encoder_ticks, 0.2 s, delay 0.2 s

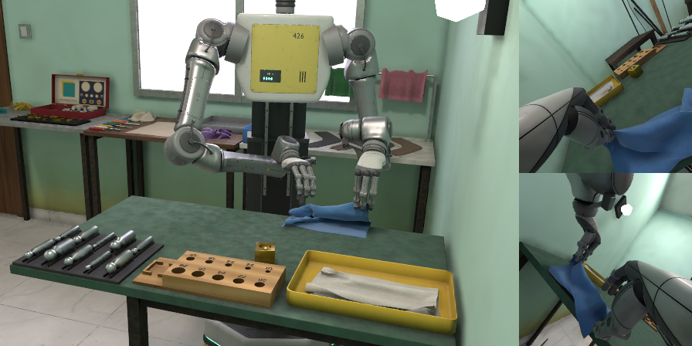R joints 37 18 -108 109 -45 -104 105, 405 57 835, 62 9 -78, 77 12 63, 59, tips 12 13 134, 25 88 135, 7 88 135, -11 89 132. L joints 0 15 -20 127 8 -71 9, 533 186 861, 23 -8 -97, -92 31 -24, 0, tips 17 -41 135, 26 -53 135, 7 -53 136, -11 -51 132. Torso joints 768. Base. Camera 1780 -116 1303, -96 3 -28, 2 100 2
2472,2248,820,3290,1539,869,3242,59,12,13,134,25,88,135,7,88,135,-11,89,132,2043,2215,1824,3496,2133,1246,2153,0,17,-41,135,26,-53,135,7,-53,136,-11,-51,132,768,0,0,2048

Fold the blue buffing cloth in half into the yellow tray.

2472,2248,820,3289,1539,869,3241,59,12,13,134,25,89,136,7,88,135,-11,89,131,2043,2215,1824,3496,2134,1246,2153,1,19,-60,129,22,-44,132,6,-47,133,-11,-52,132,768,0,0,2048
